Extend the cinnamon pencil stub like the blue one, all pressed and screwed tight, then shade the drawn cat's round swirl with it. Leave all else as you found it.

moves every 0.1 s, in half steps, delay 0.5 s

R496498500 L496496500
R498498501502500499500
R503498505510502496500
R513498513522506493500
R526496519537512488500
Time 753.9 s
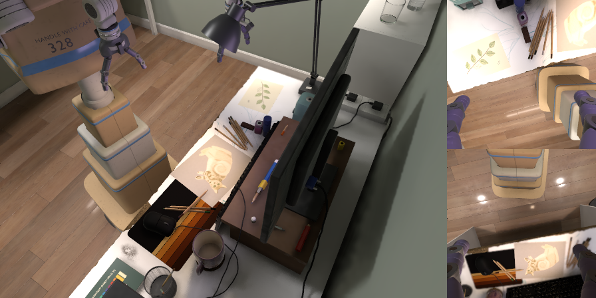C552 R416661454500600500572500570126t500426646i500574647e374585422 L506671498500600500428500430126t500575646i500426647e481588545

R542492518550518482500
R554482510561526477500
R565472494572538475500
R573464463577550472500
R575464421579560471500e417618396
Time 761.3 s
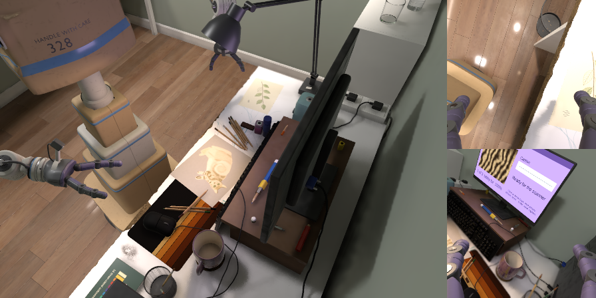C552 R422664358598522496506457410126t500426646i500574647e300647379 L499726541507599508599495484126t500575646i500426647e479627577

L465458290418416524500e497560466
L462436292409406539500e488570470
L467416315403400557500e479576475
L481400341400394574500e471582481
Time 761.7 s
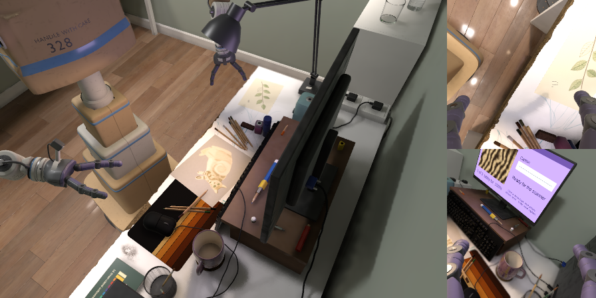C552 R422664358598522496506457410126t500426646i500574647e300647379 L500728518513598488599488509126t500575646i500426647e481631573

L502392380401394587500e461584487
L525396427403398593500e452582495
L547408473406400594500e446576501
L561428511412408589500e445568507
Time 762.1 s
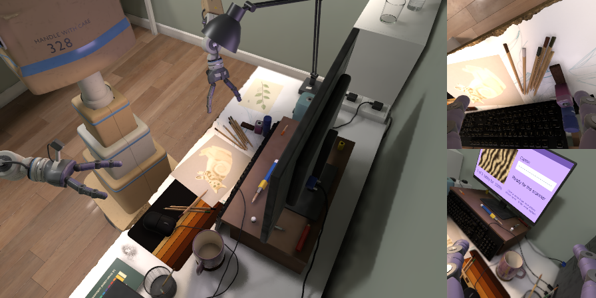C552 R422664358598522496506457410126t500426646i500574647e300647379 L494720475518582446577522560126t500575646i500426647e480643565

L570448539420418579500e445560507
L566468555430428569500
L556482562442438554500
L541492552458454539500
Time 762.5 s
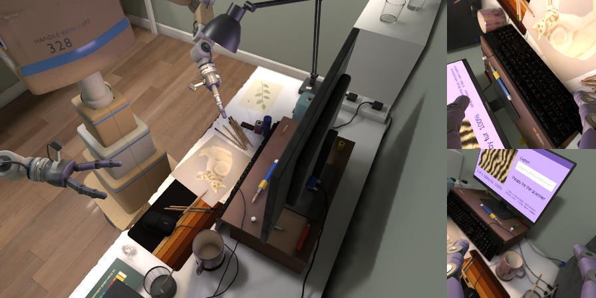C552 R422664358598522496506457410126t500426646i500574647e300647379 L495699448533549419494586550126t500575646i500426647e473659563

L525496536475472523500
L511496517488486510500
L502498506
hold
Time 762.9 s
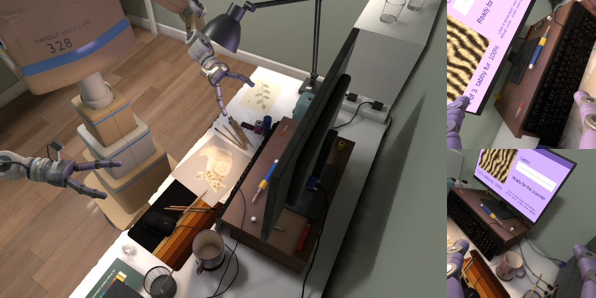C552 R422664358598522496506457410126t500426646i500574647e300647379 L508688453558530424434572478126t500575646i500426647e463670565

hold
R497476535488488493500 L482492505500514496500t500497500i500504500
R496460564479478490500 L462486510500528493500t500488500i500512500
R497466554483482492500 L434482519497542492500t500488500i500512500
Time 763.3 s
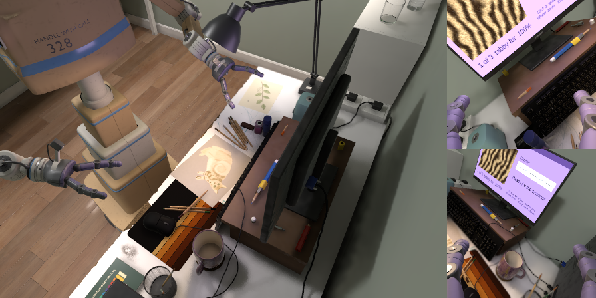C552 R422664358598522496506457410126t500426646i500574647e300647379 L515687461569528433430550449126t500575646i500426647e458674566

R498484523 L412480523496554493500t500490500i500511500
L395480525497560495500t500493500i500511500
L388478522498560497500t500495500i500511500
L385474517496562498500t500495500i500511500
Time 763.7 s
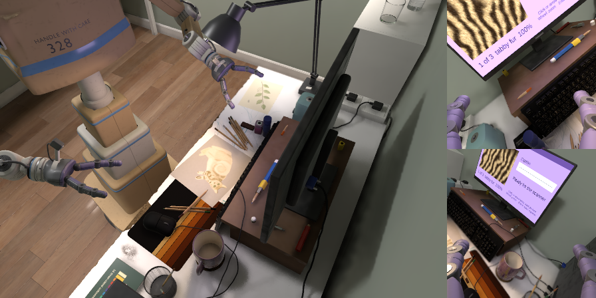C552 R422663360598520498507455411126t500426646i500574647e299647379 L514687461567527431429551451126t500574646i500427647e458673568

L392468510493564497500t500494500i500511498
L403464500493562497500t500493499i500511493
L412460492495562496500t500492500i500512488
L420454487497562495500t500492498i500512486
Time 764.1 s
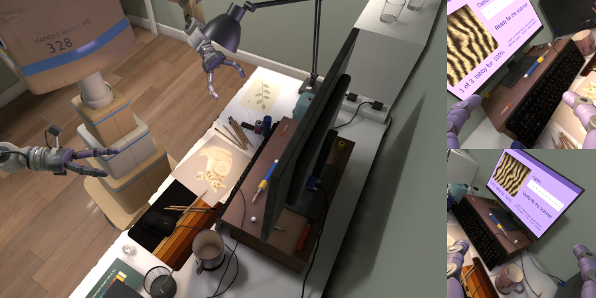C552 R422658367599517504512448416126t500426646i500574647e298646379 L497683465541523412419554476100t500559646i500443647e462660583

L431452485498560494500t500492495i500511490
L444458486498550494500t500492492i500503496
L461468491498536494500t500490489i500502499
L479480497500520496500t500489489i500503500
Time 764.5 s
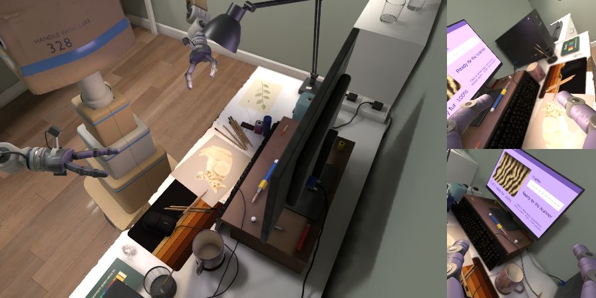C552 R422658367599517504512448416126t500426646i500574647e298646379 L474677466501520402417555510077t500552646i500458644e466645588

L490490499t500491493
L496498500500502500500t500494497i500501499
L498498501t500499503i500511496
Lt500506503i500501500
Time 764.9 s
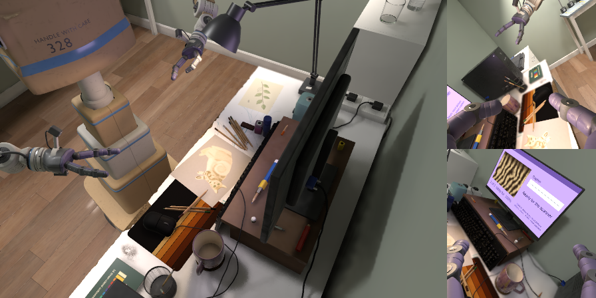C552 R422658367599517504512448416126t500426646i500574647e298646379 L458669463463519409429558540053t500541641i500471631e471645583

Lt500499498
Lt500488493i500507497
R498500501 L498500501t500500498i500502499
R498510501e505522504 L498510501t500501500i500497501e502514496
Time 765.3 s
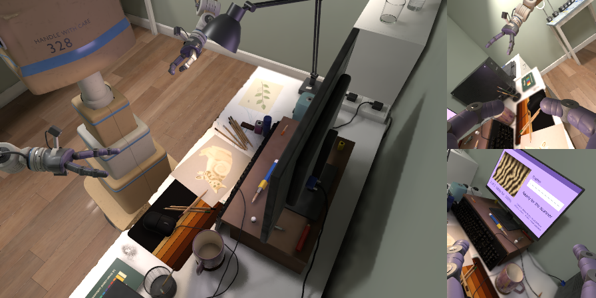C552 R422658367599517504512448416126t500426646i500574647e298646379 L455667463456519412434560546039t500528631i500473631e472646580

R498522501e506544506 L498522501e500532496
R499536503e507562507 L498536501t500499500e498548497
R499546503e507566507 L497544502e498554497
R498556501e506570510 L497554502e497560495
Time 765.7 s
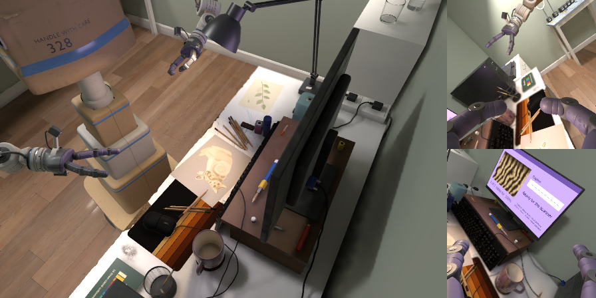C552 R422658367599517504513448416126t500426646i500574647e298646379 L456667463456519413434560546032t500526630i500477630e472646580

R498550501e507566507 L497552502e497558495
R498540501e505556504 L498542501e500550496
R497540502e505554504 L498540501e501548497
R497542502e505554504 L498540501e500548496
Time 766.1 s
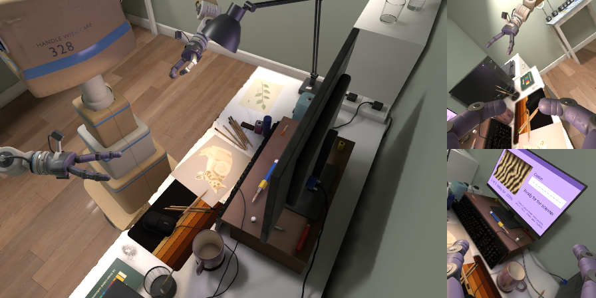C552 R422663367599517504513448416126t500426646i500574647e299654381 L456672463456519413434559546035t500527630i500475630e472651580

R499538503e507552503 L498538501e500548496
R498536501e507550503 L498536501e501546497
R498538501e507552503 L497538502e501548497
R498542501e507554503 L497542502e501548497
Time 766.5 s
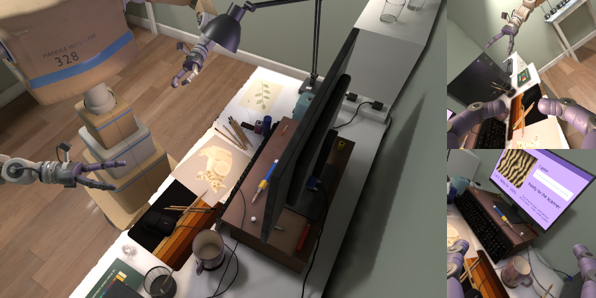C552 R422674367599517504513448416126t500426646i500574647e299667382 L456683463456519413434560546035t500527630i500475630e471662579

R498540501e507554503 L499542503e501550497
R498540501e507556503 L501540502e500550496
R498540501e508556505 L498540501e500550496
R498536501e508554505 L497536502e501548497
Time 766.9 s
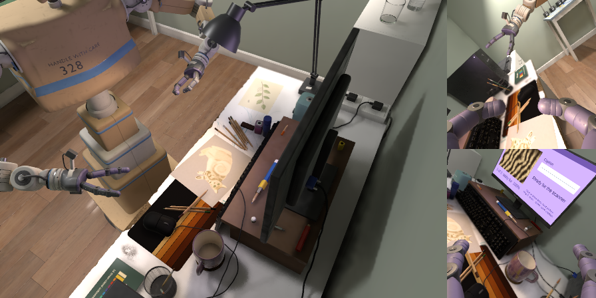C552 R422683367599517504512448416126t500426646i500574647e300677383 L456691463456519413434560546035t500527630i500475630e471672579

R497524502e510550501 L498524501e503542498
Re510534501 L498510501e502528496
R498498501
hold
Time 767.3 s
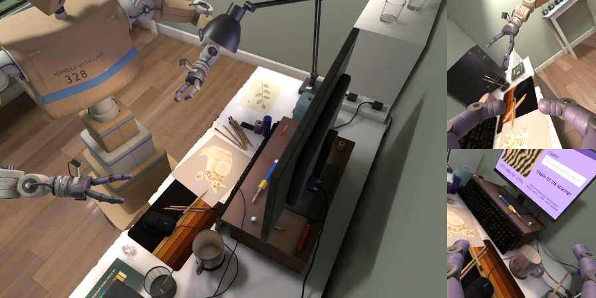C552 R422692367599517504512448416126t500426646i500574647e301688383 L456700463456519413434560546035t500527630i500475630e471682579

hold
hold
hold
B502501498
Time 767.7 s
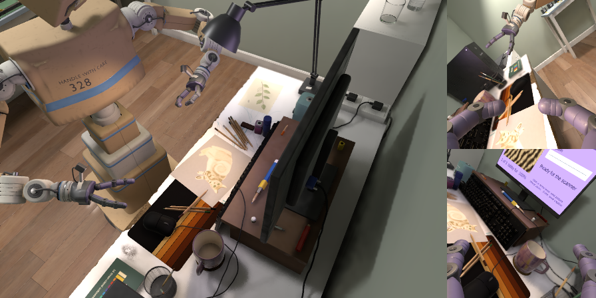C552 R422698367598517504513448415126t500426646i500574647e302698384 L456706463456519413434559546035t500527630i500475630e471690579

B508505495
B516509490
B524514485
R503500501 B531517480
B537521476
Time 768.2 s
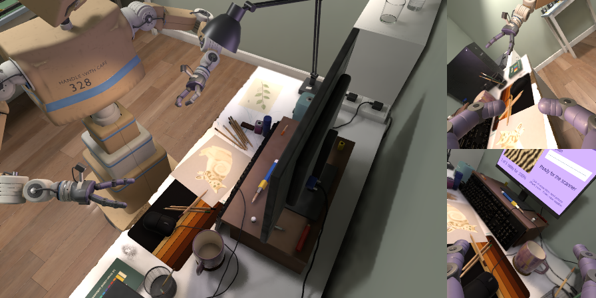C552 R422698367599517504512448416126t500426646i500574647e302698384 L456706463456519413434560546035t500527630i500475630e471690579

B542523473
B546525471
B548526470
B550528468
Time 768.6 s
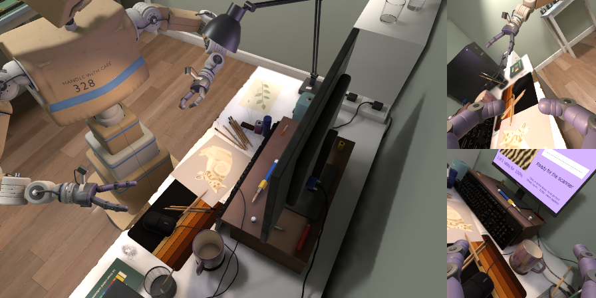C552 R425698363599517502510448415126t500426646i500574647e306698384 L461706458453519414436560548035t500527630i500475630e480690574

B550528468
B549527469
B547525470
B542523473
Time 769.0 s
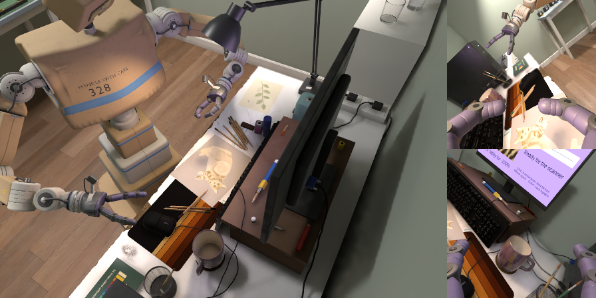C552 R433698353598517494504448415126t500426646i500574647e316699382 L476706445447519417439560553035t500527630i500475630e503690559

B537520476
B532518480
B524514485
B516509490
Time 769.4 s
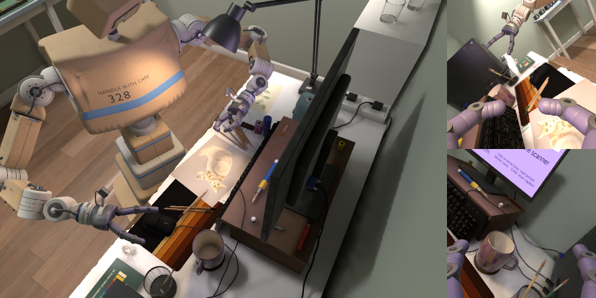C552 R442698340597517485496448415126t500426646i500574647e328699380 L493706427440519423445560558035t500527630i500475630e531690539

B508505494
hold
hold
hold
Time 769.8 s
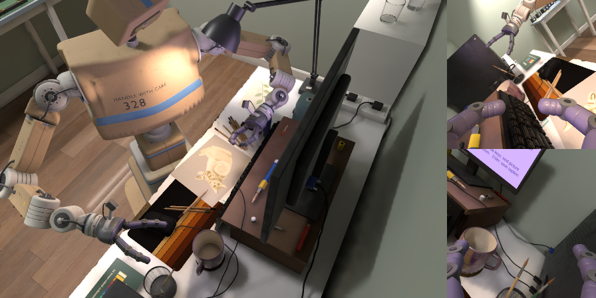C552 R448698329596517478490448415126t500426646i500574647e336699377 L505706412434519427449559562035t500527630i500475630e550690521

hold
L514494515508502512500
L530488533517506523500
L551484550524510534500
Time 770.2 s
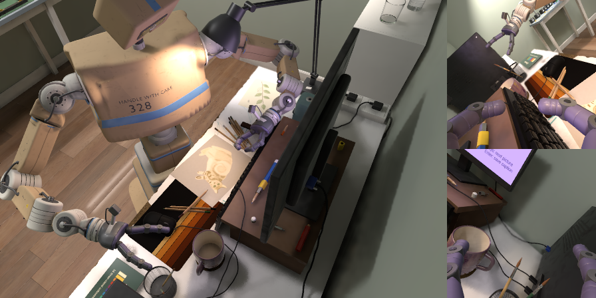C552 R449698326596517476488448415126t500426646i500574647e339699376 L508706408433519429450560563035t500527630i500475630e556689516

L568482561530512543500
L580482570534510549500
L585484569533510548500
L575490559525508539500
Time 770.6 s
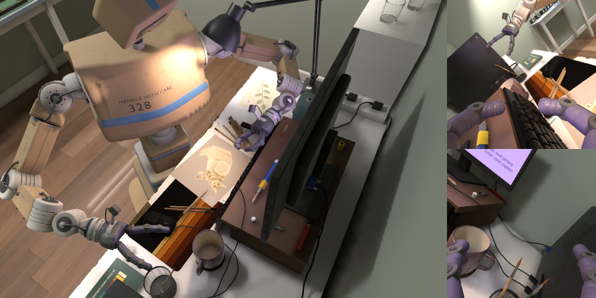C552 R449698326596517476488448415126t500426646i500574647e339699376 L509706409432519429449557564035t500527630i500475630e556689517

L557494542517504527500
L529496524
L508496509503500505500
hold
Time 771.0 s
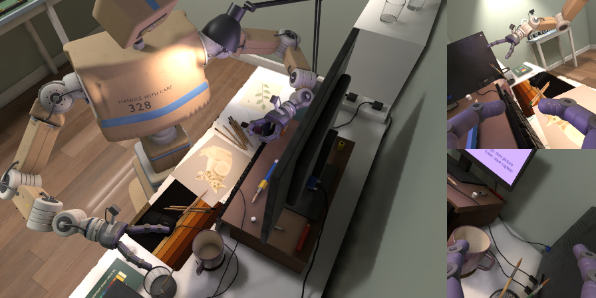C552 R449698326596517476488448415126t500426646i500574647e339699376 L522703421423512437442527577035t500527630i500475630e557680522

L497496502
hold
hold
L521504508500494500500
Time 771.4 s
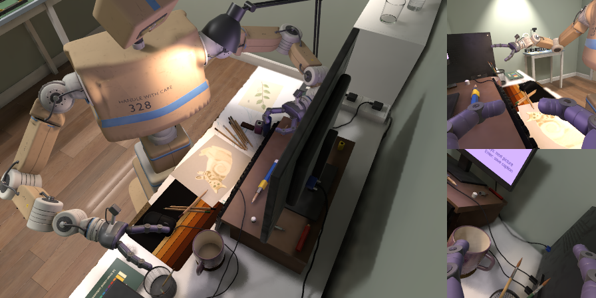C552 R449698326596517476488448415126t500426646i500574647e339699376 L535702430420504441441504581035t500527630i500475630e558677522

L551514513503488501500
L583522518504482502500
L601526516506478501500
L599522513505478497500
L590518507504480495500
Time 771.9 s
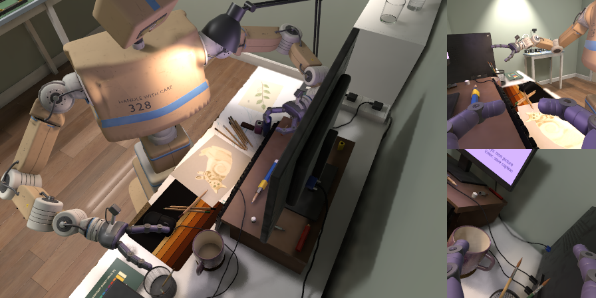C552 R449698326596517476488448415126t500426646i500574647e339699376 L535701430420503440441503580035t500527630i500475630e558677522

L578512503506484494500
L567508497506488494500
L567506493506488491500
L575504488508486490500
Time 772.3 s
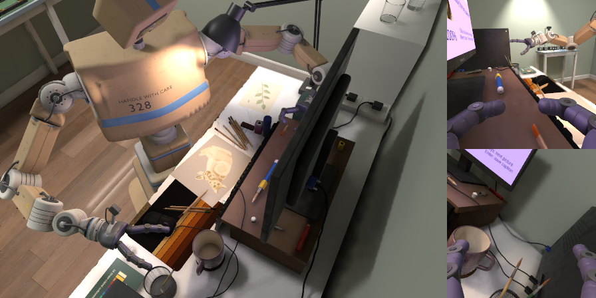C552 R449698326596517476488448415126t500426646i500574647e339699376 L554707433428505430430500572035t500527630i500475630e559676521

L592498477511476491500
L599492465512466492500
L583488466510464496500
L560486471507470500500
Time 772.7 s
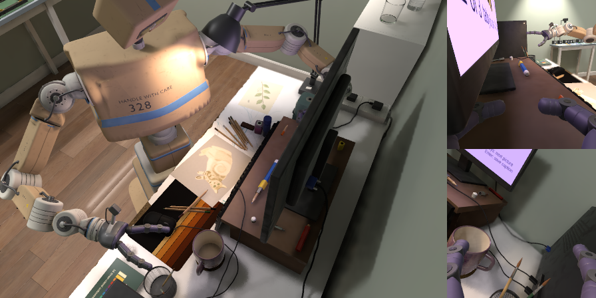C552 R449698326596517476488448415126t500426646i500574647e339699376 L570710433436510424423501564035t500527630i500475630e561673515

L530490483504482500500
L508494495502492499500
hold
hold
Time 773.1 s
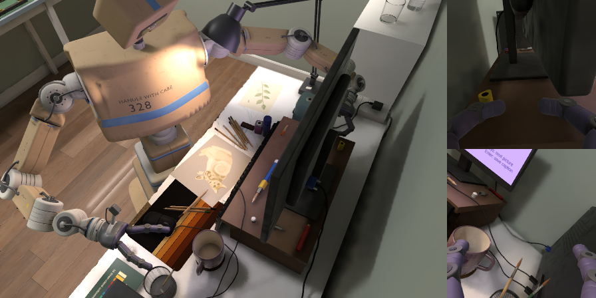C552 R449698326596517476488448415126t500426646i500574647e339699376 L590710427452519414413501549035t500527630i500474630e564672507

hold
hold
L494496499
hold
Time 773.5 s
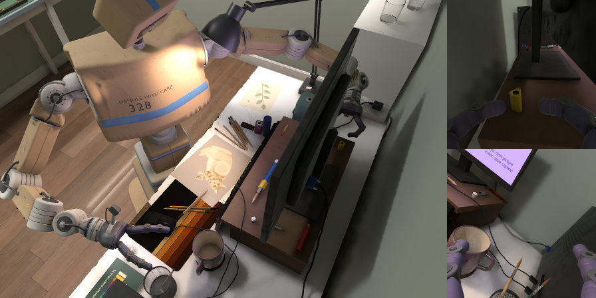C552 R449698326596517476488448415126t500426646i500574647e339699376 L596709424461521410408500540035t500527630i500474630e564672506

hold
L496498500
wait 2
L494504480500494500500
L492512462500492500500
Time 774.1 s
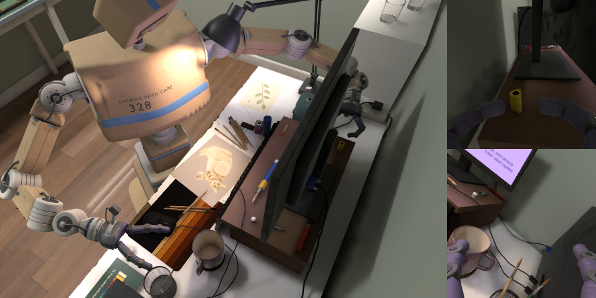C552 R449698326596517476488448415126t500426646i500574647e339699376 L596709424461521410408500540035t500527630i500474630e564672506

L492514465500494500500
L493510478500496500500
L493508485
L492508491
L494504494
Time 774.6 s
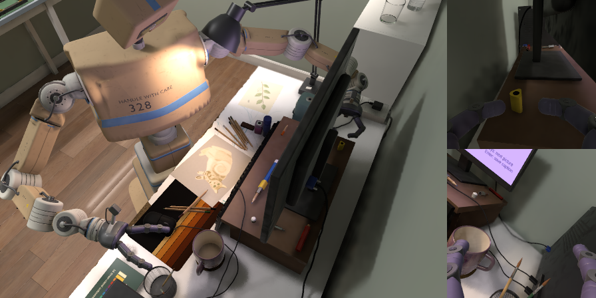C552 R449698326596517476488448415126t500426646i500574647e339699376 L596710422463521410408500538035t500527630i500474630e564672506

hold
L496496500
hold
Lt500494500i500505500
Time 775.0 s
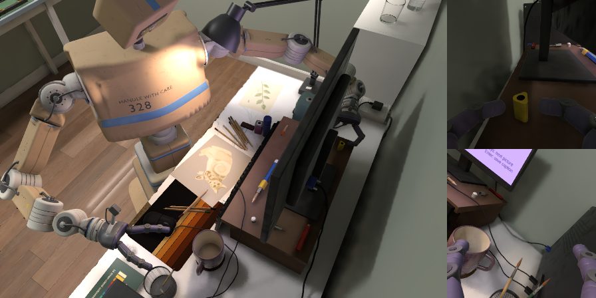C552 R449698326596517476488448415126t500426646i500574647e339699376 L595713416465521409406500535035t500527630i500474630e563675504

hold
Li500505500
Lt500498500i500505500
Lt500498500i500505500
Lt500498500i500505500
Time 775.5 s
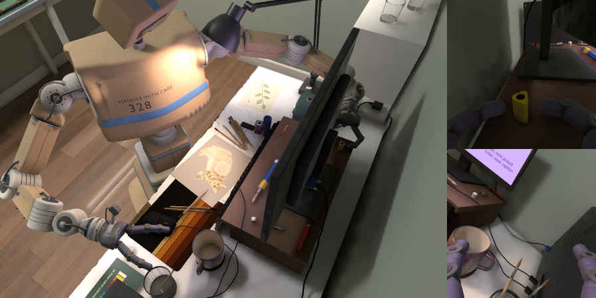C552 R449698326596517476488448415126t500426646i500574647e339699376 L595714416465521408406500535035t500527630i500474630e563676503

Lt500497500i500505500
Lt500497500i500505500
Lt500496500i500505500
Lt500501500i500501500
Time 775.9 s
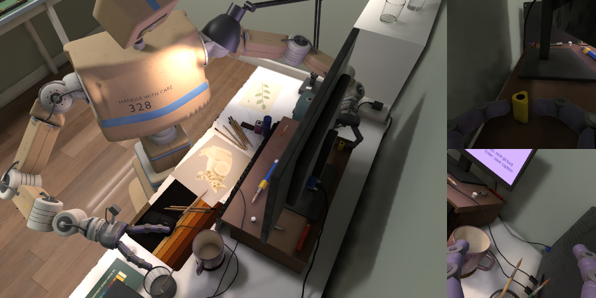C552 R449698326596517476488448415126t500426646i500574647e339699376 L595714416465521408406500535024t500521630i500480630e563676503

Lt500499499i500503498
Lt500497498i500506496
Lt500495497i500507495
hold
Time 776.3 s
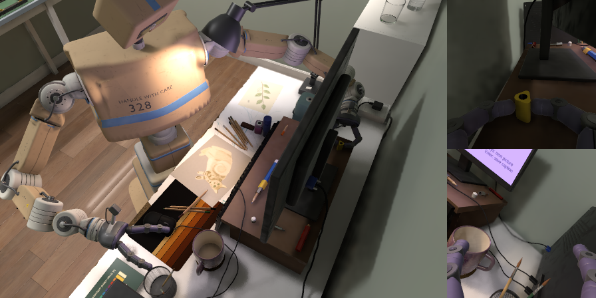C552 R449698326596517476488448415126t500426646i500574647e339699376 L595714416465521408406500535015t500518630i500486631e563676503

Lt500495498i500508496
hold
hold
L491482520491506494500
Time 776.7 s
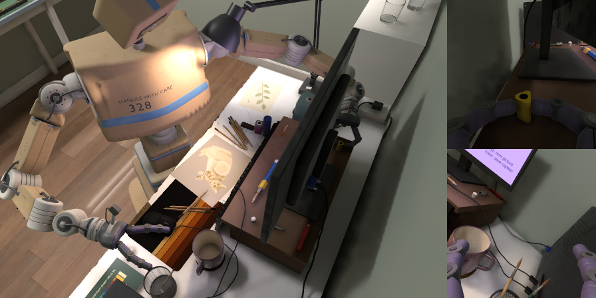C552 R449698326596517476488448415126t500426646i500574647e339699376 L595714416465521408406500535013t500517630i500487630e563676503

L484470541486514490500
L463472561493526493500
L439482572500536500500
L418492569501536509500
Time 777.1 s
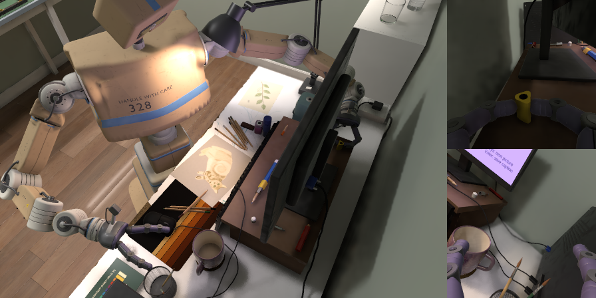C552 R449698326596517476488448415126t500426646i500574647e339699376 L595714416465521408406500535012t500516629i500487630e563676503

L409500558498532515500
L417502534495522515500
L429500515496512512500
L441498500497504507500e489518528
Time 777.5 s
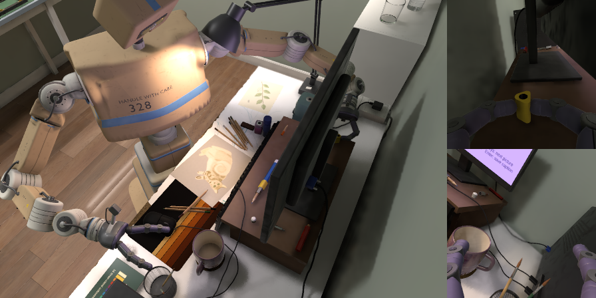C552 R449698326596517476488448415126t500426646i500574647e339699376 L592710423458518411410506544012t500516629i500487630e563674507

L449498495498502504500e488520526
L455496489e490518521
L457494485501500502500e489520516
L455492481502498499500
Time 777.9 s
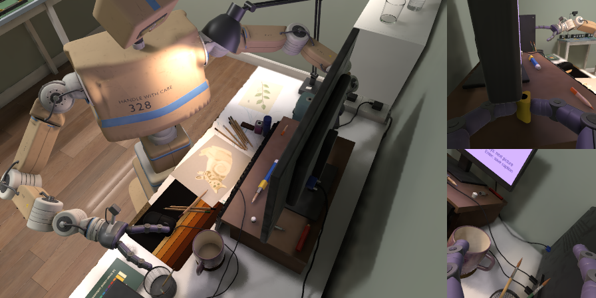C552 R449698326596517476488448415126t500426646i500574647e339699376 L576710434439513422421500561012t500516629i500487630e562672513

L453492475502496496500
L444490465507496493500
L436490455509494492500
L439488456508494490500
